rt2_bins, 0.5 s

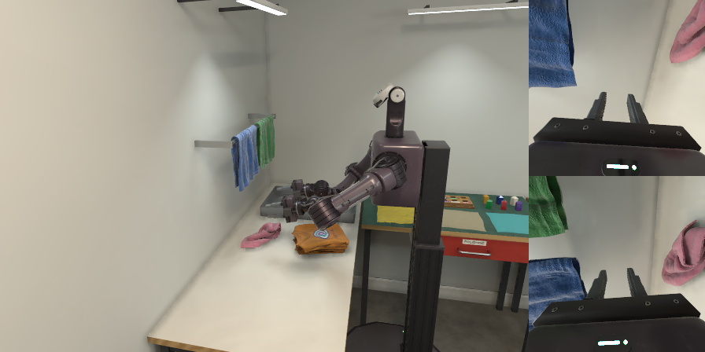R 568 -109 1041, 98 0 -18, -18 0 -98, 37. L 569 113 1041, 98 -1 -19, -19 0 -98, 37. Base. Camera 160 1634 1713, 26 -92 -31, -97 -26 -4

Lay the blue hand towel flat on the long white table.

0 150 128 140 130 66 127 172 150 128 139 128 66 129 169 128 128 128
